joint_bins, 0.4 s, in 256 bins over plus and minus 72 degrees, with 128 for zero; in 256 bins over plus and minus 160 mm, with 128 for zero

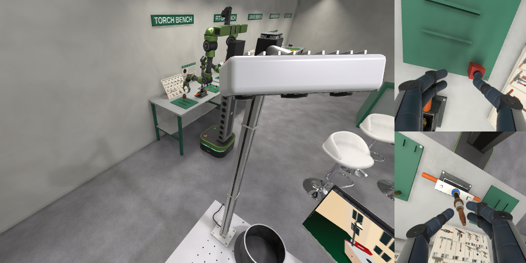R joints -25 -1 121 -34 -110 -111, 424 -108 1096, -5 12 -99, -52 84 13, 22, tips 0 -20 146, 12 19 146, -12 19 146. L joints -11 -2 90 -15 -50 -156, 508 163 913, -1 -1 -100, 99 14 -1, 47, tips 0 32 146, 12 -32 146, -12 -31 146. Torso joints 824. Base. Camera -1060 1830 1866, 51 -63 -59, -77 -64 1

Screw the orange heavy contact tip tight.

129 117 137 149 167 71 19 128 132 126 128 125 127 128 125 127 128 128 128 128 128 128 94 128 128 128 128 128 128 128 128 128 128 128 128 128
